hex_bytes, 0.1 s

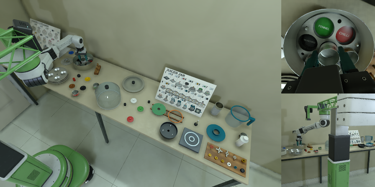R -542 1093 1284, 0 100 0, 100 0 4, 53. Base. Camera 1977, 3 79 62, 100 -4 0

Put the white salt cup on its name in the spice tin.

8017FE81E7F5809800926800800800
